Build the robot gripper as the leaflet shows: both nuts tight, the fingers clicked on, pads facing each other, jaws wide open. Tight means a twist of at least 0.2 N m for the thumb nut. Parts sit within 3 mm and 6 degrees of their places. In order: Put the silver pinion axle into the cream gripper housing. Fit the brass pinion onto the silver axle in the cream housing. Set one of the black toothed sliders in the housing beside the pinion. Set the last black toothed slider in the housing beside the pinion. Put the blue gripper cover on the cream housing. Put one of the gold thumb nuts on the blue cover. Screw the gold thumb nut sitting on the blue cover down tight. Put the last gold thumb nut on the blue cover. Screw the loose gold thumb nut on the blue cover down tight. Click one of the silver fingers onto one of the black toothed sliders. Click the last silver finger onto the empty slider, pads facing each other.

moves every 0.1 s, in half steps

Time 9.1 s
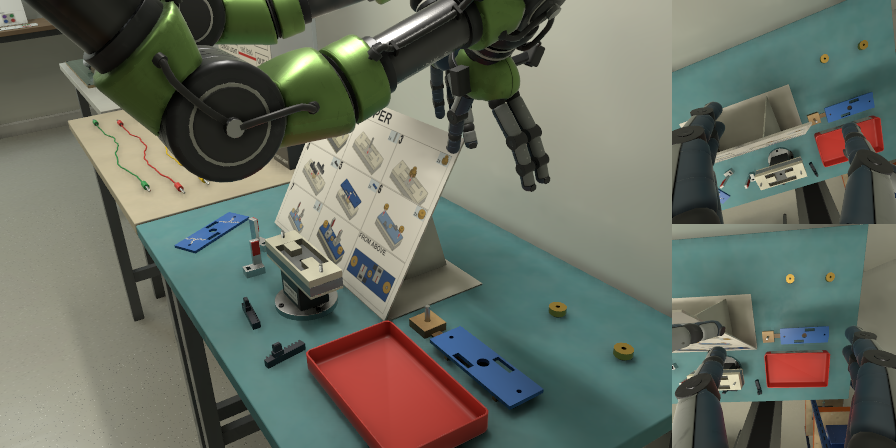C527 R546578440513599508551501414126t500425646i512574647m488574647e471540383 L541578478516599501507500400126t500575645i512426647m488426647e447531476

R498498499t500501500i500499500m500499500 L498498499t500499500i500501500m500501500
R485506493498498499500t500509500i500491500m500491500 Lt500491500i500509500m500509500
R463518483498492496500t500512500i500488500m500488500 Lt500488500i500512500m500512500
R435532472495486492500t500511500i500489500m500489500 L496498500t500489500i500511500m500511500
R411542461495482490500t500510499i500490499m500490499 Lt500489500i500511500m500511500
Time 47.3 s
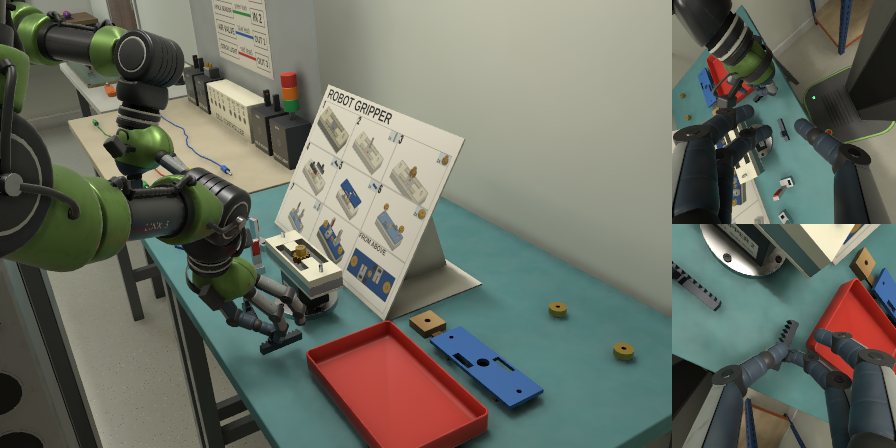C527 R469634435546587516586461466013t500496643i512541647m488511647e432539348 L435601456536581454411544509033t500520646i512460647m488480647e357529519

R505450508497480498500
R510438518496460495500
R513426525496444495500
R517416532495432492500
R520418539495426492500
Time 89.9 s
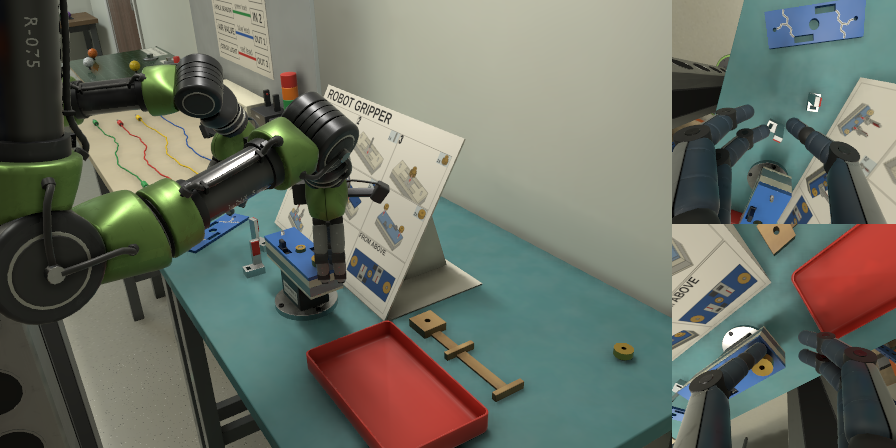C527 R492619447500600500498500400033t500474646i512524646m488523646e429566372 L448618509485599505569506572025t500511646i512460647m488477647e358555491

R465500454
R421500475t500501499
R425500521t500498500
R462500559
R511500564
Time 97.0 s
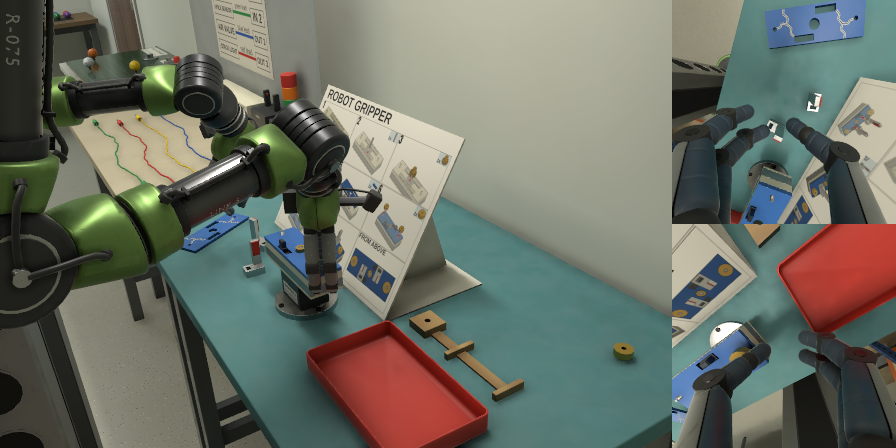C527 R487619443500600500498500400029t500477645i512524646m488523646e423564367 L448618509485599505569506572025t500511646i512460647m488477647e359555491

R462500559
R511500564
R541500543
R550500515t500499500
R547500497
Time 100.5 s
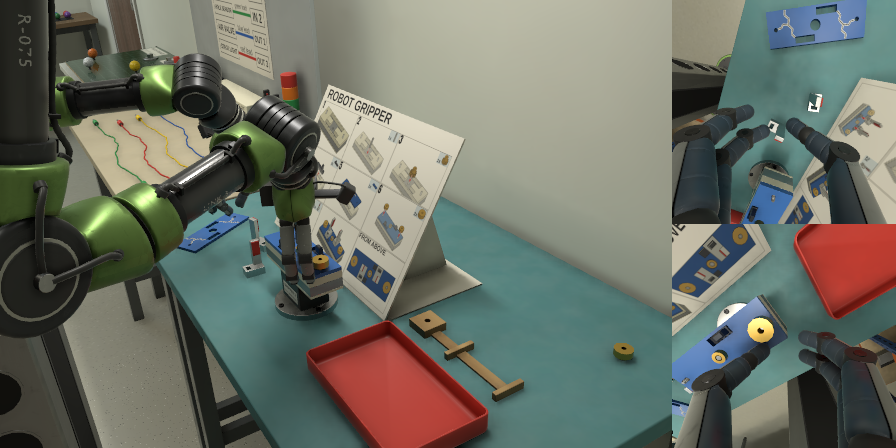C527 R481619452500600500499500400031t500476645i512524646m488523646e430565365 L448617509486599506569506572025t500511646i512460647m488477647e358555491

R556500505
R545498489
R531500475
R522500466
R522500455t500505499
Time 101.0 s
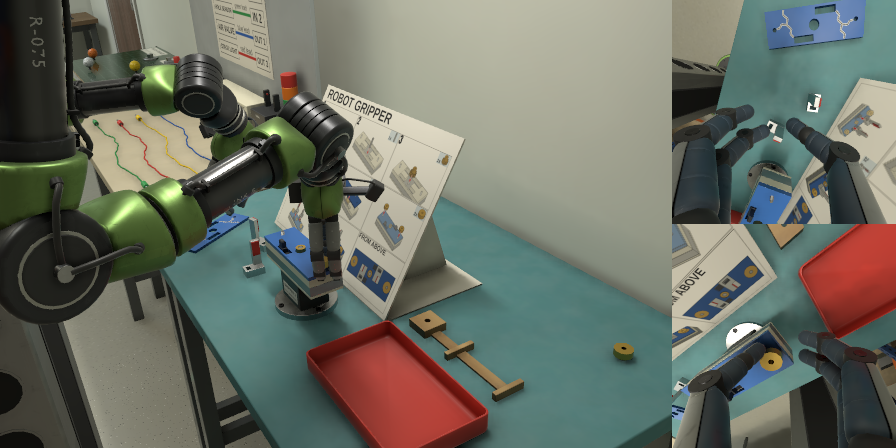C527 R491619451500600500498500400036t500470646i512524646m488523646e430566372 L448618509485599505569506572025t500511646i512460647m488477647e358555491

R515500448t500507499
R472500451t500507499
R428500471t500502499
R419500526t500499500
R445500574
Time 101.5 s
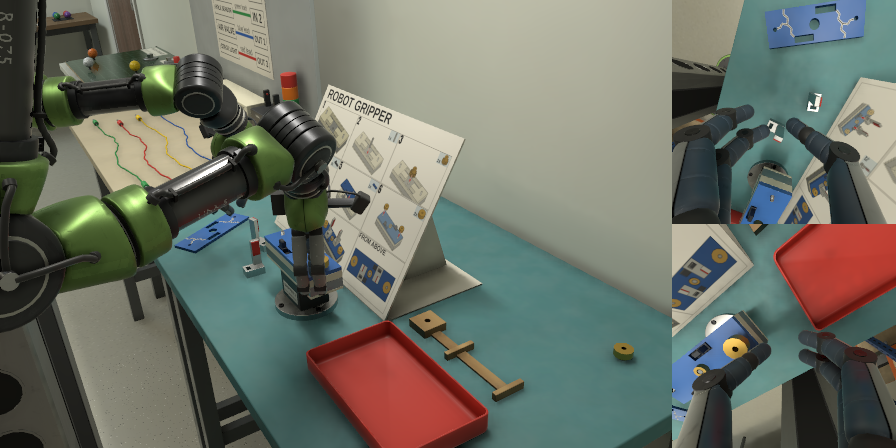C527 R483619444500600500498500400030t500477645i512524646m488523646e424563364 L448618509485599506569506572025t500511646i512460647m488477647e359555491

R498498573
R542500539t500499500
R556500505
R547500490
R531500475
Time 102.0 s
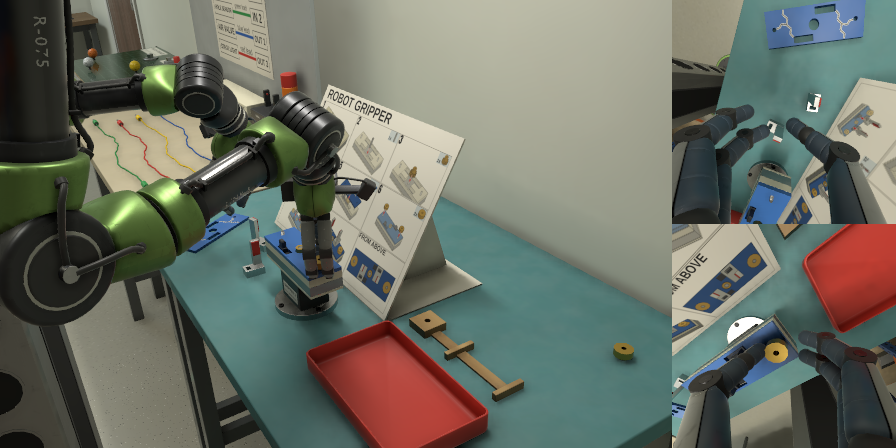C527 R488619453500600500498500400035t500472646i512524646m488523646e431566371 L448618509485599505569506572025t500511646i512460647m488477647e358555491

R521500464
R520500454t500505499
R516500449t500507499
R473500454t500508499
R428500471t500502500
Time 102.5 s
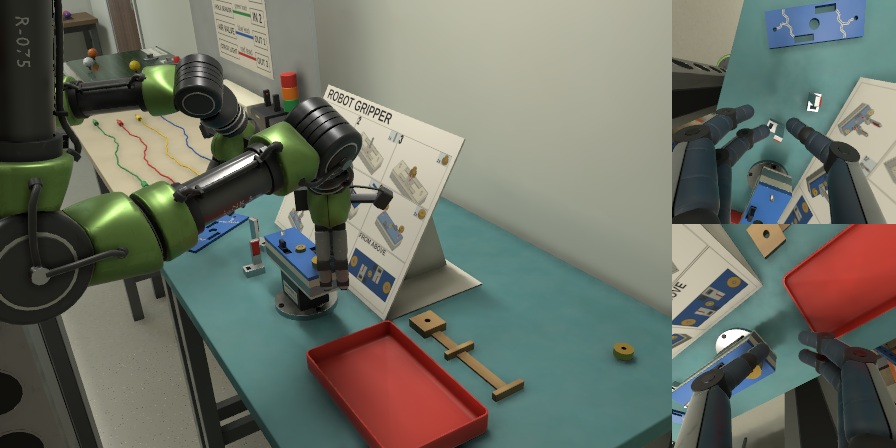C527 R492619444500600500498500400030t500476645i512524646m488523646e426565370 L449618509485599505569506572025t500511646i512460647m488477647e358555491

R420500525t500499500
R445498574
R498498573
R542500539
R557500503
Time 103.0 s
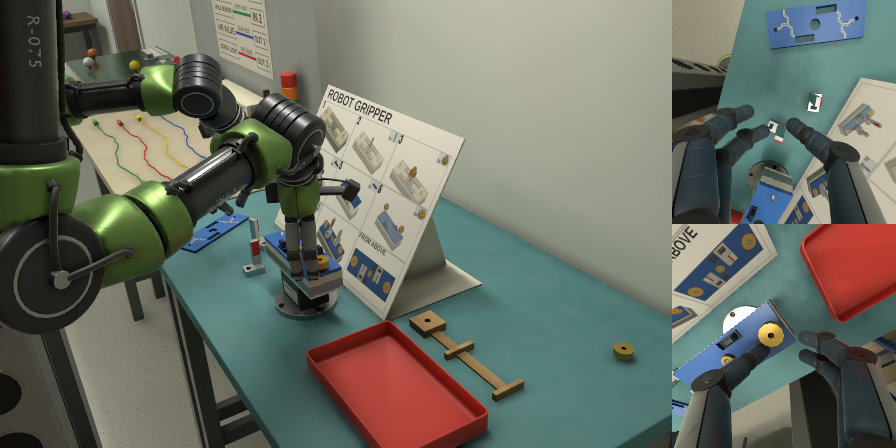C527 R484619453500600500498500400032t500475645i512524646m488523646e431566368 L448618509485599506569506572025t500511646i512460647m488477647e358555491

R545500489
R531500475
R520500465
R520500454t500505499
R515500448t500507499
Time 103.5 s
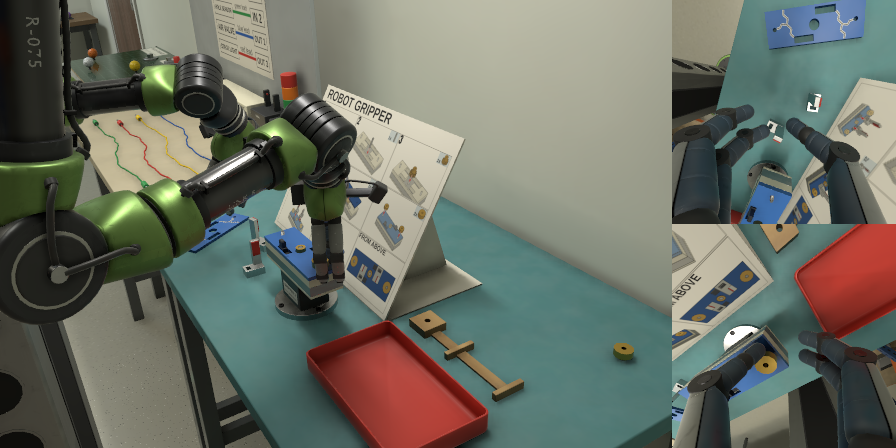C527 R492619449500600500498500400036t500471646i512524646m488523646e429566372 L448618509485599505569506572025t500511646i512460647m488477647e358555491

R474500452t500507499
R428500471t500502500
R419500526t500499500
R445500574
R498498573
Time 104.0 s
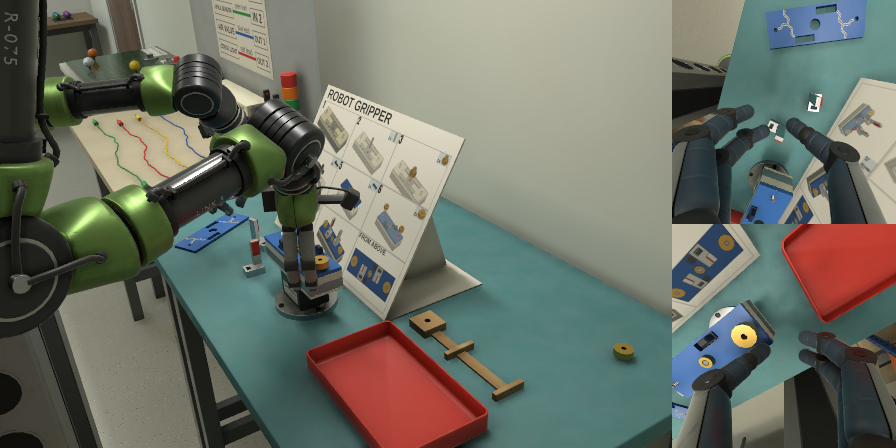C527 R481619448500600500498500400031t500476645i512524646m488523646e427564364 L448617509486599506569506572025t500511646i512460647m488477647e358555491

R541500540t500499500
R545500519
R524500518500498500500
R505498515500482500500
R499496509500462500500
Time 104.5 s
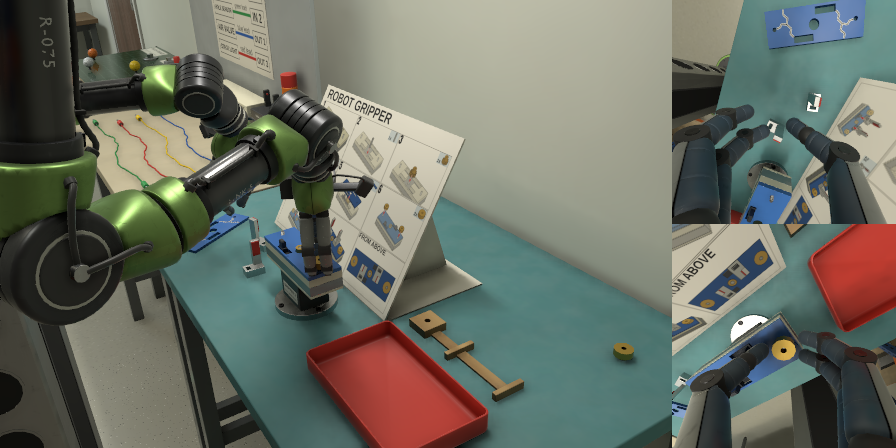C527 R487619456500600500502500400032t500475645i512524646m488523646e433567371 L448618509485599505569506572025t500511646i512460647m488477647e358555491

R499498502500438500500
R500498500502420501500
R498498499502408501500
R498498499502404501500
R498498499500402500500
